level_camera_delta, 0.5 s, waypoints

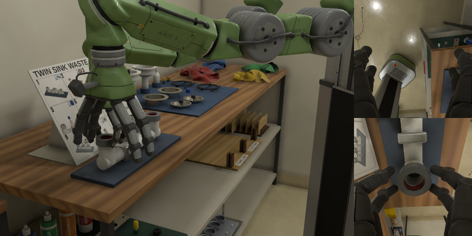R -191 391 1040, 0 100 0, 88 0 -47, 55, tips 18 -36 147, 18 35 146, -18 35 147, -18 -35 147. L -119 280 716, 0 100 0, -82 0 57, 126, tips 18 74 147, 18 -74 147, -18 -74 147, -18 74 147. Base. Camera 492, 0 31 95, 100 0 0

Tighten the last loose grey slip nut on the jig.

R500500500500381500499t500500500i500500500m500500500r500499500 L500500500 B500500500
